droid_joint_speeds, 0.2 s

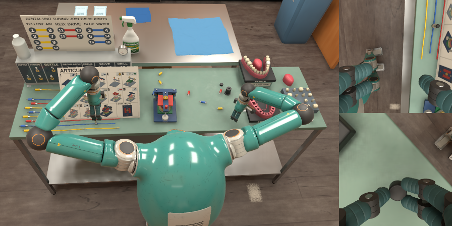R joints 70 106 -70 123 -84 69 82, 346 -407 52, 0 0 -100, -69 73 0, 12, tips 0 -15 144, 12 14 146, -12 14 146. L joints 98 106 -45 124 -53 110 45, 286 334 310, 0 0 -100, 99 -13 0, 53, tips 0 36 145, 12 -34 147, -12 -35 147. Torso joints 463. Base. Camera -532 209 1387, 57 -15 -81, -17 -98 6

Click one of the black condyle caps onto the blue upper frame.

[0.62, -0.61, -0.06, -0.04, -0.02, 0.47, 0.60, 1.00, 0.000, 0.000, 0.000, 0.000, 0.000, 0.000, 0.000, 0.000, 0.000, 0.01, 0.01, 0.01, 0.01, 0.02, 0.01, 0.01, 0.58, 0.000, 0.000, 0.000, 0.000, 0.000, 0.000, 0.000, 0.000, 0.000, -0.002, 0.000, 0.000, 0.00]
